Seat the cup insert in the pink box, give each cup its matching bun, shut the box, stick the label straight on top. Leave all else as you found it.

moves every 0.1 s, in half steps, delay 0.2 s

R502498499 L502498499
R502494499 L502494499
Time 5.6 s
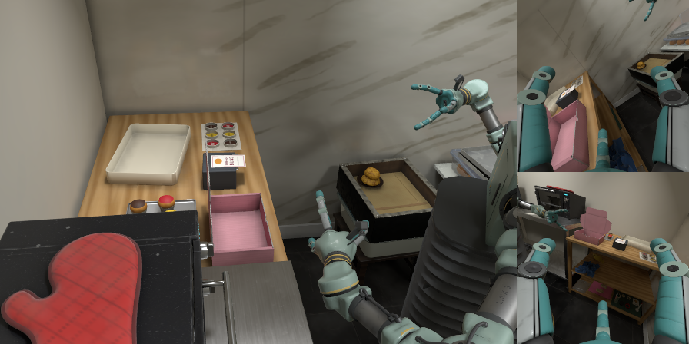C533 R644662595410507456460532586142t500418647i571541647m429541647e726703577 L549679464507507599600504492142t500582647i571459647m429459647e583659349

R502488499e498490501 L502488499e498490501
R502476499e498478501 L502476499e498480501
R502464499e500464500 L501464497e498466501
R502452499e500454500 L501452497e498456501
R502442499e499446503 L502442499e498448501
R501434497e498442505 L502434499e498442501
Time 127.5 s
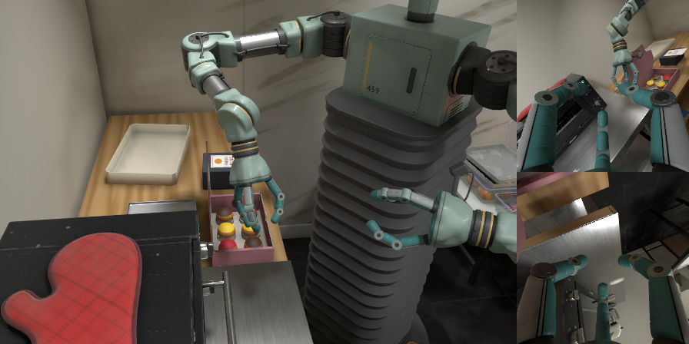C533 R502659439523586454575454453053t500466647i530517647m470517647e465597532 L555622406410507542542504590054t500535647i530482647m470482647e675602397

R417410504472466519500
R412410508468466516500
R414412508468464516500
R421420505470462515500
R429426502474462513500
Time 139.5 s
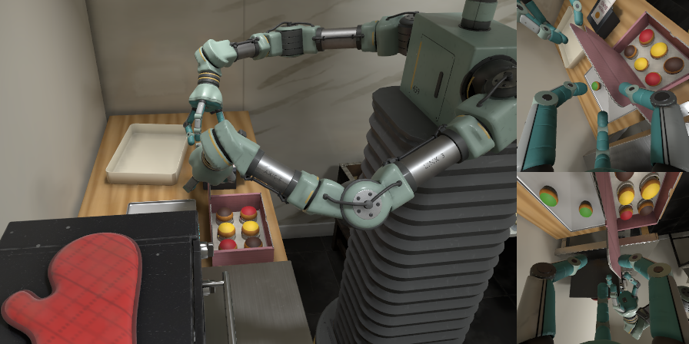C533 R464651509492572431580463453053t500465647i530517647m470517647e528607590 L470652469474572564594533501054t500535647i530482647m470482647e552630417

R504548475499494505500 L499548526500504504500
R504526484497488511500 L498526517499510510500
R502506492496484514500 L500506507499516514500
R502498496496482516500 L499498503500518516500
R501492497496482516500 L500494500501518518500
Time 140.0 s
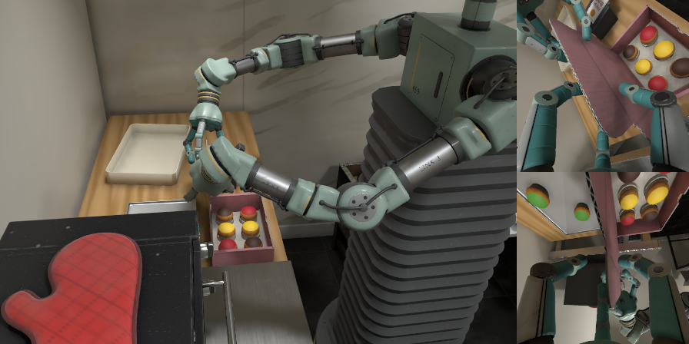C533 R465661504493571429584466458053t500465647i530517647m470517647e528614586 L469661474475571566593536497054t500535647i530482647m470482647e552634422

R499494498496482516500 L500492500501518518500
R498492497496484516500 L500492500501518518500
R498492497496482516500 L498492501500518516500
R501492497496482516500 L499492498500516516500
R499492498496482516500 L499492498500518516500
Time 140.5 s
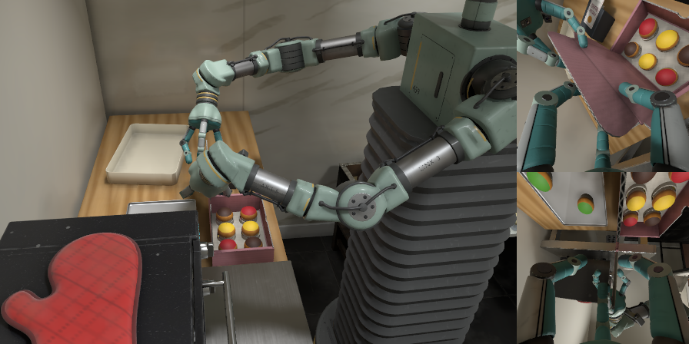C533 R464660503495568426592475470053t500465647i530517647m470517647e528616584 L468660474475567570587547485054t500535647i530482647m470482647e552634423

R499492498496484516500 L500492500500518516500
R501492497496484516500 L500492500498518517500
R502494499499484514500 L500492500496516516500
R502494499505482516500e491490480 L502494499492516514500
R503494501509482516500i500499500 L503494498489516513500t500499500
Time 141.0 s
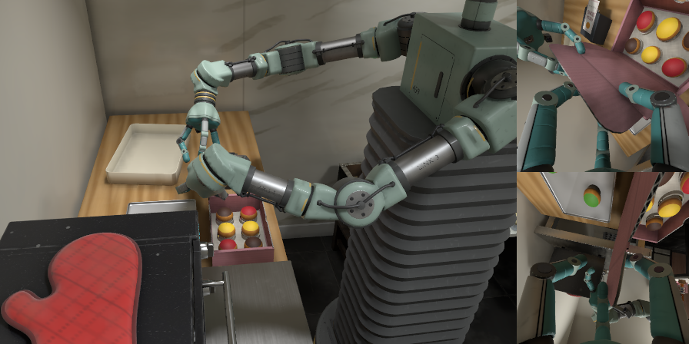C533 R463659503496565424597485482054t500465647i530518647m470517647e528617583 L467659474476565572578557474054t500536647i530482647m470482647e551633424

R501496502512484516500m500501500 L502496496486516512500i501501500
R501496502511484515500 L502496496485516513500
R504498502512486516500 L502498496484516512500
R504498502510486517500i500497500m501502500 L504498495485516513500t500498499i502502500
R503500501508486518500 L504500495486514515500t500497499i502503500
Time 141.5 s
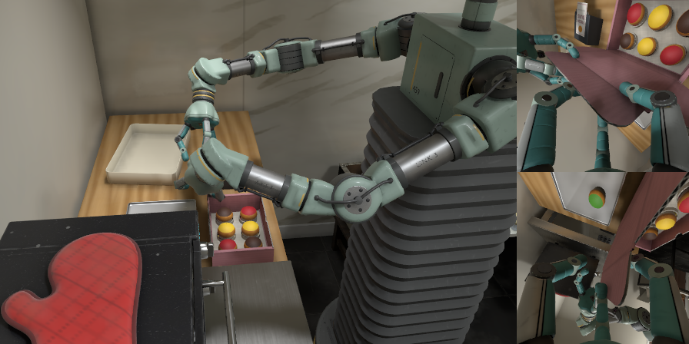C533 R463658503498569428600496493055t500465647i530519647m469517647e526615581 L467659474478569569569561461055t500537647i530481647m470482647e549631425

R501500502507486519500i500496499 L502500496488512519500
R502500499506488522500m503502499 L502502496489512520500i501504500
R503500501504488523500m503503499 L502502496489512520500i501505500
R503502501504488523500i501496499m504503499 L502502496490512522500t500497500i501506500
R503502501504488523500i501495500 L502504496490512522500
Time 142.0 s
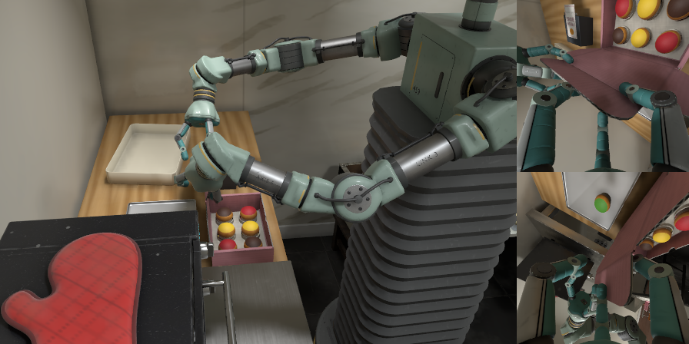C533 R463659504494572431599510502055t500465647i530519646m468517646e527615582 L467659474476572565558564450055t500535647i531480647m470482647e549631425

R502502499501490522500m504503500 L502504496492512523500i500506499
R502502499500490523500i502496500m504503500 L502506496492512523500t500498499i500507499
R502504499500490523500i503496500m504503500 L502506496494510522500t500499499
R502506499500490523500m505503500 L502510496494510522500
R504510500498490524500 L505512497495510524500t500501500i501508500
